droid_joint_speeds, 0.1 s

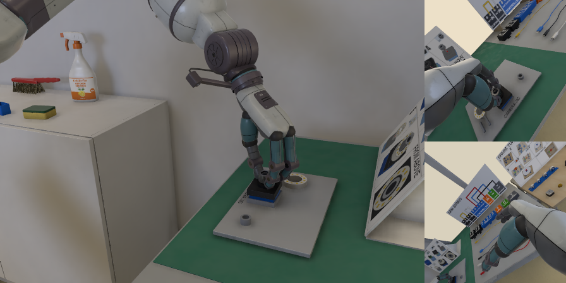R joints 82 29 -16 121 70 -86 94, 700 -41 282, -9 93 -36, 93 -5 -36, 119, tips 21 -14 152, 30 130 154, 6 130 155. L joints 65 125 -58 121 105 -19 2, 479 636 65, 0 1 -100, -100 0 0, 13, tips 22 -41 153, 35 -78 155, 9 -71 152. Torso joints 291. Camera 942 124 406, -72 59 -37, 64 76 -4

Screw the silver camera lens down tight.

[-0.03, 0.01, 0.00, 0.01, 0.00, 0.01, -0.01, 0.00, 0.000, 0.000, 0.000, 0.000, 0.000, 0.000, 0.000, 0.000, 0.000, 0.46, -0.20, -0.22, -0.19, 0.71, -0.44, -1.37, 1.00, 0.000, 0.000, 0.000, 0.000, 0.000, 0.000, 0.000, 0.000, 0.000, 0.009]
